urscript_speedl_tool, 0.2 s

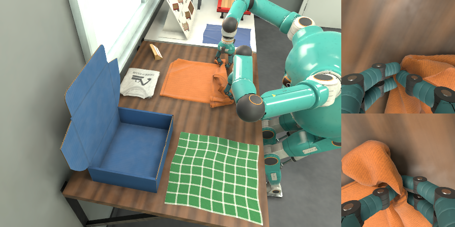R 295 799 1135, 3 100 0, 82 -2 -57, 0, tips 0 -7 143, 12 9 145, -12 9 145. L 307 800 888, 2 100 0, -98 2 -21, 0, tips 0 6 143, 12 -5 144, -12 -7 145. Base. Camera 825, 1 72 70, 100 -1 0

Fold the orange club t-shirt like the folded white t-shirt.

speedl(in_tool([0.005, 0.012, 0.001, -0.07, 0.00, 0.00]), a=5) # right
rq_move(240) # right
set_thumb([0.000, -0.121, 0.051]) # right
set_index([0.000, 0.101, 0.036]) # right
set_middle([0.000, 0.096, 0.036]) # right
speedl(in_tool([0.008, -0.014, 0.000, 0.11, 0.08, 0.00]), a=5) # left
rq_move(224) # left
set_thumb([0.000, 0.083, 0.022]) # left
set_index([0.000, -0.067, 0.013]) # left
set_middle([0.000, -0.067, 0.017]) # left
set_base([0.000, 0.000, 0.00])
